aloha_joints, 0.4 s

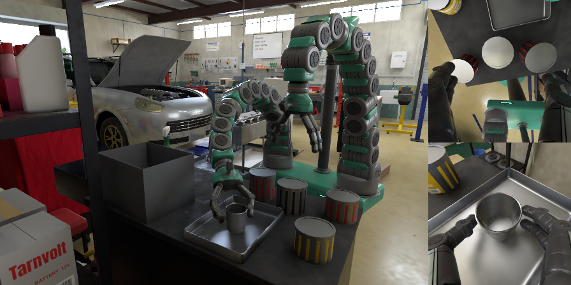R joints -31 14 14 19 47 11 -1, 772 180 43, 40 72 -57, 88 -48 0, 64, tips 0 -41 145, 12 40 147, -12 40 146. L joints 0 6 0 15 0 34 90, 559 214 221, 0 0 -100, 0 -100 0, 126, tips 0 75 145, 12 -74 147, -12 -74 147. Camera 1263 669 424, -63 -74 -24, -76 65 0
[0.003, 0.103, -0.002, 0.269, 0.004, 0.586, 1.569, 1.00, 0.000, 0.075, 0.145, 0.012, -0.074, 0.147, -0.012, -0.074, 0.147, -0.547, 0.252, 0.252, 0.323, 0.813, 0.193, -0.021, 0.51, 0.000, -0.041, 0.145, 0.012, 0.040, 0.147, -0.012, 0.040, 0.146]

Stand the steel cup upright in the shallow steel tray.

[0.003, 0.103, -0.002, 0.269, 0.004, 0.586, 1.569, 1.00, 0.000, 0.075, 0.145, 0.012, -0.074, 0.147, -0.012, -0.074, 0.147, -0.505, 0.234, 0.231, 0.332, 0.796, 0.199, 0.019, 0.72, 0.000, -0.054, 0.145, 0.012, 0.053, 0.147, -0.012, 0.053, 0.147]
